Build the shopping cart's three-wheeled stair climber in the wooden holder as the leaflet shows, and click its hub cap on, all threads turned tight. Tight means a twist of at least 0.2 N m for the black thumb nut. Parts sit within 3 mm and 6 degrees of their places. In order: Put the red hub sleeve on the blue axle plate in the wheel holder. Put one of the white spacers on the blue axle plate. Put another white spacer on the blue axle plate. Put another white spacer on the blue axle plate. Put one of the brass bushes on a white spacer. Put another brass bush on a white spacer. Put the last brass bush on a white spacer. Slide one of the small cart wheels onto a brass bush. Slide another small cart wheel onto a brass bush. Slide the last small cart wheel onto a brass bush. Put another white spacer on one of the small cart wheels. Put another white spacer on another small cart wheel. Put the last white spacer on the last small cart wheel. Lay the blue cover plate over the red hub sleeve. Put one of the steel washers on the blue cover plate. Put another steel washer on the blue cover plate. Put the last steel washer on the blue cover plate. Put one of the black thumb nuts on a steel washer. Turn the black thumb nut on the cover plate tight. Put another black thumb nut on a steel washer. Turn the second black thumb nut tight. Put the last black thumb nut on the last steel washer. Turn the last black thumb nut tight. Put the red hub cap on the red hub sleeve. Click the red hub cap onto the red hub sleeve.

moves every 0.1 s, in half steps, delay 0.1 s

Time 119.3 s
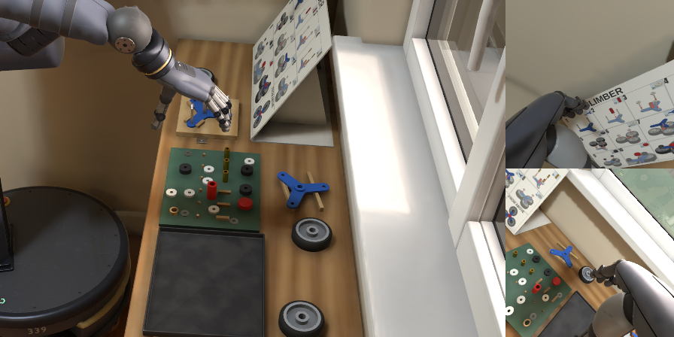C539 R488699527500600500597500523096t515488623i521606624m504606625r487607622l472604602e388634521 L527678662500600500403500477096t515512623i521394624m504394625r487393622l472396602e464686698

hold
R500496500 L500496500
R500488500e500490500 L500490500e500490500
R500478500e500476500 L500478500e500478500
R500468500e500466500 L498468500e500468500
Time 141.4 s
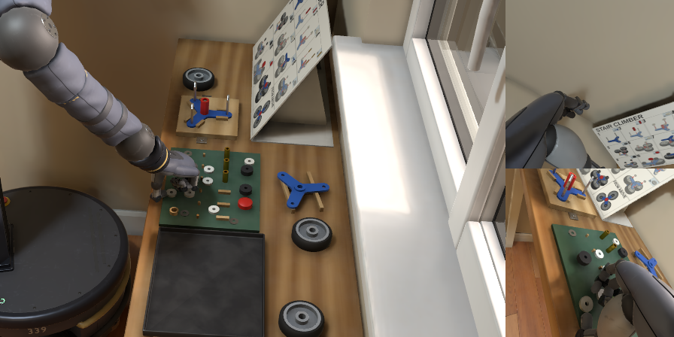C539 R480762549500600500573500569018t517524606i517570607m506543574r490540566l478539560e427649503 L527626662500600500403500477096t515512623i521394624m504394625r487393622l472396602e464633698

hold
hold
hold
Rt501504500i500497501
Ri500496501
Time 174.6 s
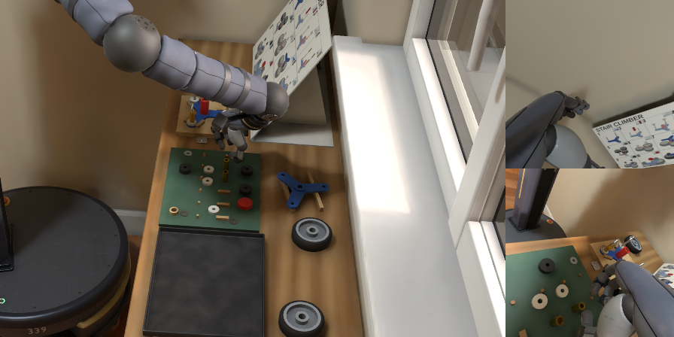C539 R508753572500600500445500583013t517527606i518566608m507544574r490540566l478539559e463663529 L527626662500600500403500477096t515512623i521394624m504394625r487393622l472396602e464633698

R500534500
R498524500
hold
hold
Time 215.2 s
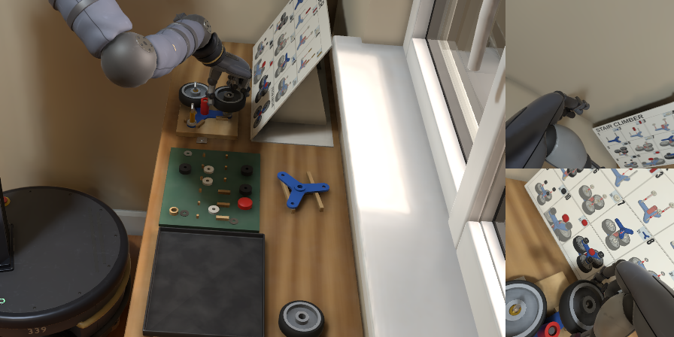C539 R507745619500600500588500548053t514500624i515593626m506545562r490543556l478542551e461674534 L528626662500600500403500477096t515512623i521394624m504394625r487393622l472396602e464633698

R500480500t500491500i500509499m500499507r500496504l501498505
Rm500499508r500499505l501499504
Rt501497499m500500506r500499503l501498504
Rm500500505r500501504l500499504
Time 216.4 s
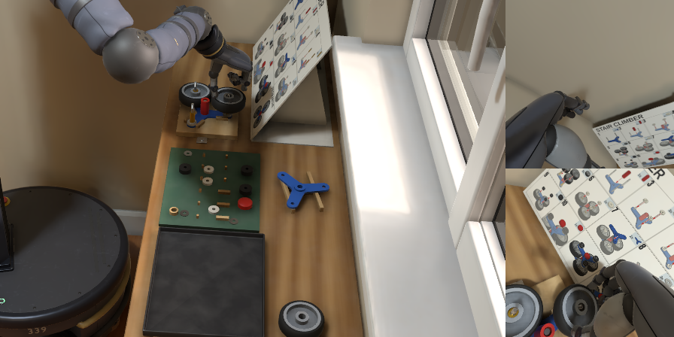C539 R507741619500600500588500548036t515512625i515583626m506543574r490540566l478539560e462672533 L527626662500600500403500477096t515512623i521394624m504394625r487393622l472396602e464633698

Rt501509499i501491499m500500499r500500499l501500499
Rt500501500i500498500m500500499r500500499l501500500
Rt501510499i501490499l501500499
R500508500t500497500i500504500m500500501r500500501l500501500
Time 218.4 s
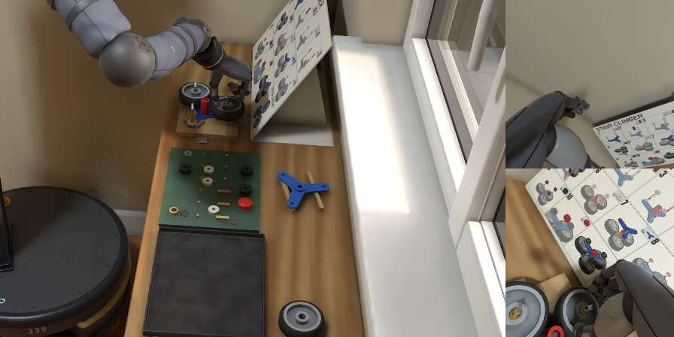C539 R508749621501600501588499548032t514514624i515579625m506543575r490540567l478539560e461676535 L526625662500600500403500477096t515512623i521394624m504394625r487393622l472396602e464634698

R507464463500508500500t502473497i501526496e496468468
R513450432500514500500t499491499i500506499
R513458407500520500500t498504501i499494502
R516468397500522500500t498508502i499491503
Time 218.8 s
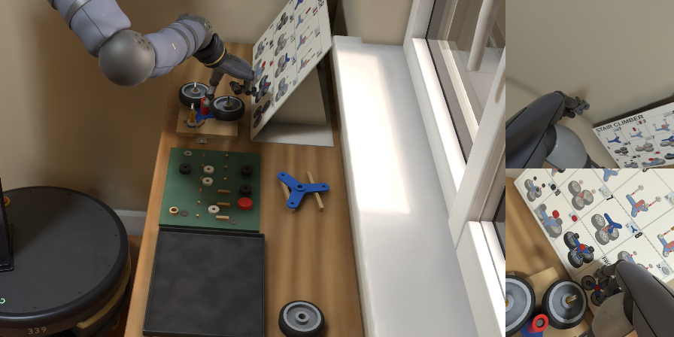C539 R509743612500600500590500543075t517486622i516608623m506543575r490540567l478539560e460670529 L528626663500600500403500477096t515512623i521394624m504394625r487393622l472396602e464633698

R520476394500522500500
R522476394500522500500
R520476394500522500500
R518474395500522500500t500501500
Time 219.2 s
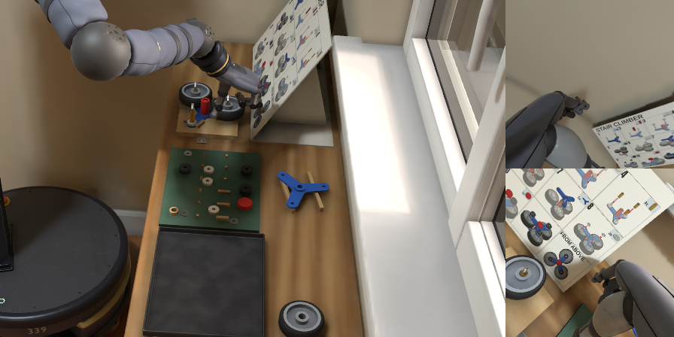C539 R513737590500600500596500528063t515493624i515600626m506543575r490540567l478539560e451660517 L527626662500600500403500477096t515512623i521394624m504394625r487393622l472396602e464633698

R518474395500524500500
R520474394500524500500
R520474396500522500500
R520474394498522500500
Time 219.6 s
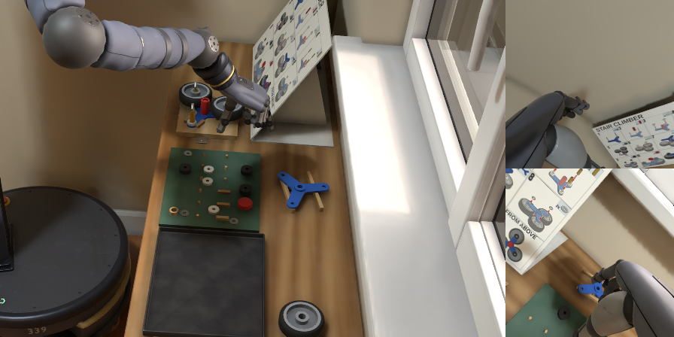C539 R516731567500600501599500511061t515495625i515599626m506543575r490540567l478539560e443650509 L527625662500600500403500477096t515512623i521394624m504394625r487393622l472396602e464633698

R520476394498522500500
R520474394500524500500
R518474395500524500500
R518474395500522500500
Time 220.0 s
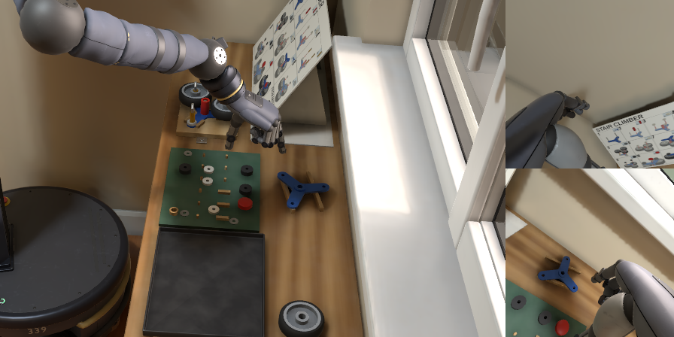C539 R521726545500600500600500494061t515495624i515599626m506543575r490540567l478539560e436642505 L527626662500600500403500477096t515512623i521394624m504394625r487393622l472396602e464633698

R520474394500522500500
R520474396500522500500
R520474396498522500500
R520474394498522500500
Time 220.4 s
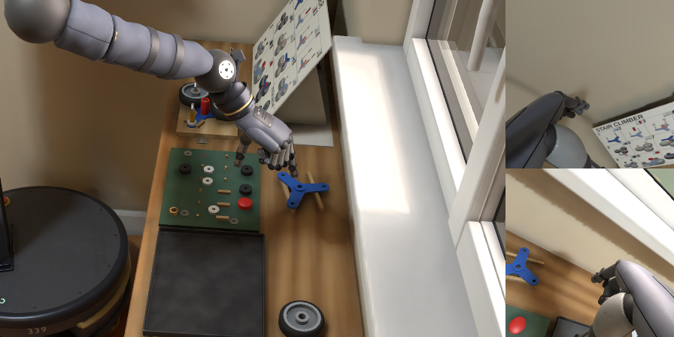C539 R525720522500600501597500478061t515495624i515599626m506543575r490540567l478539560e432637503 L527626662500600500403500477096t515512623i521394624m504394625r487393622l472396602e464633698

R520474394500524500500
R520474394500524500500
R518474397498522500500
R518474397498522500500
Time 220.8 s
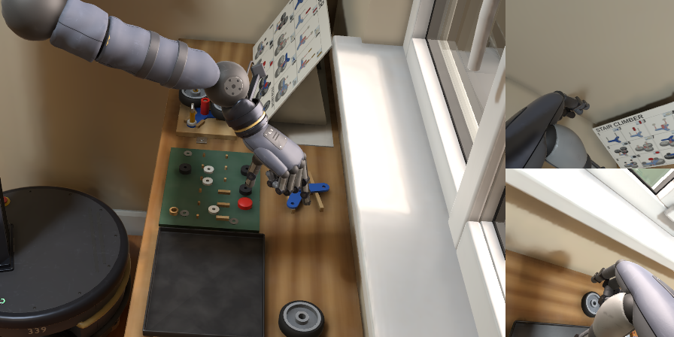C539 R529715499500600501592501461061t515495624i515599626m506543575r490540567l478539560e432636503 L527626662500600500403500477096t515512623i521394624m504394625r487393622l472396602e464633698

R520474394500524498500
R520476396500522498500
R516478411498518500500e532514512
R511484432498514500500e528512514
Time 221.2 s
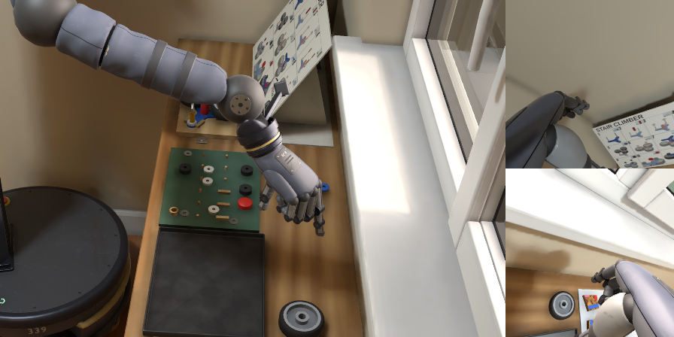C539 R533709477500600501585500447061t515495624i515599626m506543575r490540567l478539560e436639505 L527626662500600500403500477096t515512623i521394624m504394625r487393622l472396602e464633698

R507488463498510498500
R498500488
hold
hold
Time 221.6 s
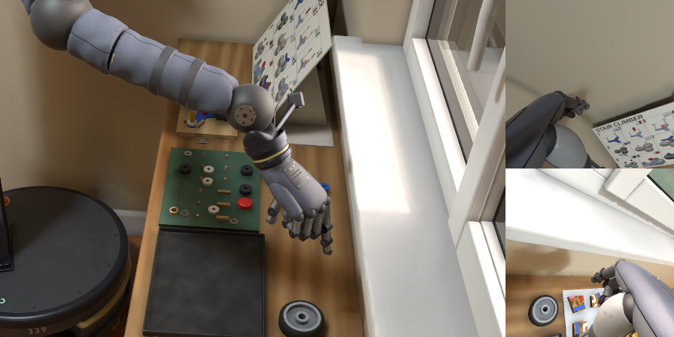C539 R535707467500600500580500440061t515495624i515599626m506543575r490540567l478539560e440641507 L527626662500600500403500477096t515512623i521394624m504394625r487393622l472396602e464633698

R500500500
R500506500e502506500 L500506500e500506500
R500516500e502516500 L500516500e500518500
R500528500e502530500 L500530502e500530500
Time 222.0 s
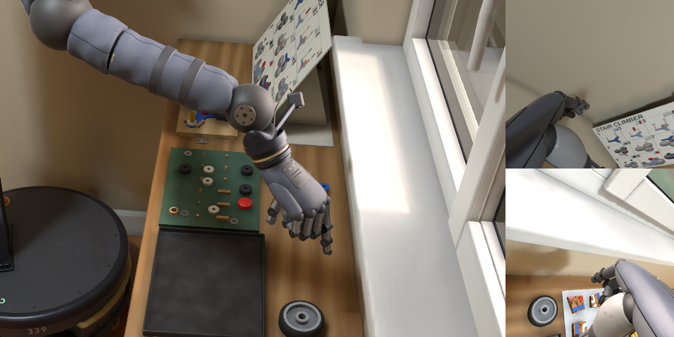C539 R535707467500600500580500440061t515495624i515599626m506543575r490540567l478539560e440642507 L527626662500600500403500477096t515512623i521394624m504394625r487393622l472396602e464634698

R500540502e502538500 L500540500e500540500
R500550502e502542502 L500550500e500548502
R500542500e502536500 L500544500e500544502
R500540500e502540500 L500540502e500540500
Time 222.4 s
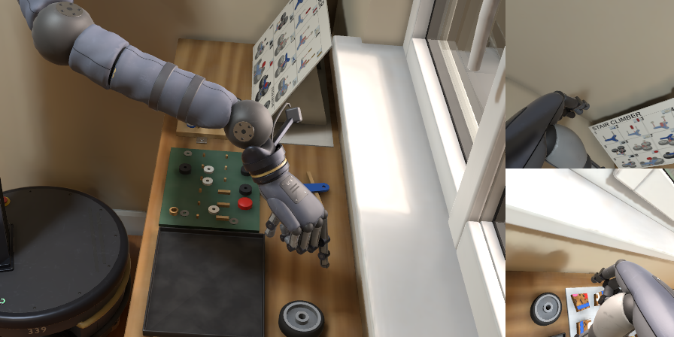C539 R535716467500600500580500440061t515495624i515599626m506543575r490540567l478539560e441649507 L527634662500600500403500477096t515512623i521394624m504394625r487393622l472396602e464642698

R500538500e500544500 L498538500e500540500
R498542502e500542500 L498540500e500540500
R500534500e500536500 L500534500e500536500
R500536502e502536500 L500536502e500536500
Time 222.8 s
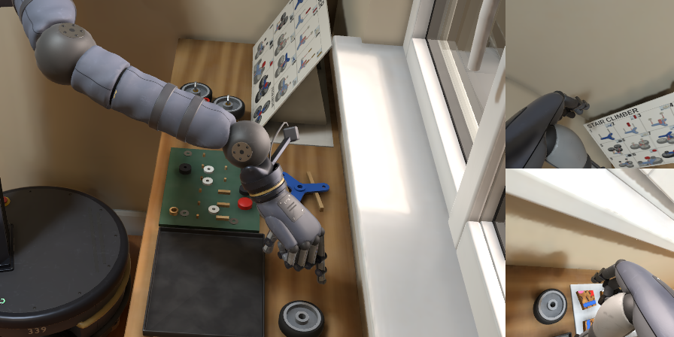C539 R535725467500600500580500440061t515495624i515599626m506543575r490540567l478539560e441658507 L527643662500600500403500477096t515512623i521394624m504394625r487393622l472396602e464651698

R500534500e502534500 L498534500e500534500
R500534500e500536500 L498534500e500534500
R500534500e500538500 L500536500e502538502
R498536500e500538500 L500536500e502538500
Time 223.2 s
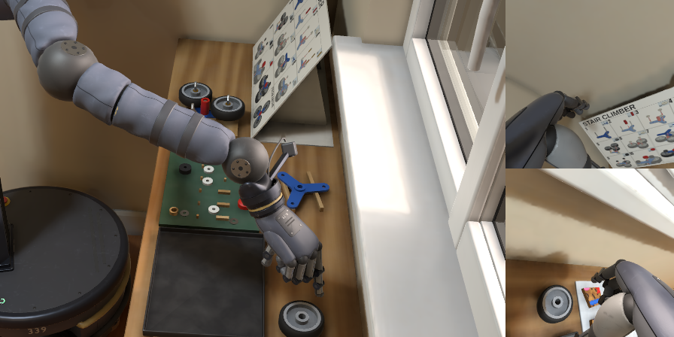C539 R535732467500600500580500440061t515495624i515599626m506543575r490540567l478539560e441665507 L527651662500600500403500477096t515512623i521394624m504394625r487393622l472396602e464658699

R498532500e500532498 L500532500e502534500
R500538500e502538500 L498538500e500538500
R500540502e502542500 L498542502e500542500
R500538502e500538500 L500538502e500538500
